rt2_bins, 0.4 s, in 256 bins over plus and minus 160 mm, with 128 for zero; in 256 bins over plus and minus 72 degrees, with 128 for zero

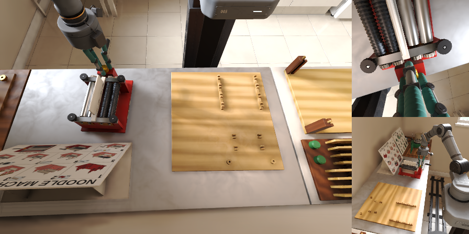R 347 -483 116, 1 0 -100, 42 -91 1, 24. Base. Camera 763 -239 632, -37 3 -93, 4 100 2

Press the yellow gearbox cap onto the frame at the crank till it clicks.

0 128 128 133 128 128 128 224 128 128 128
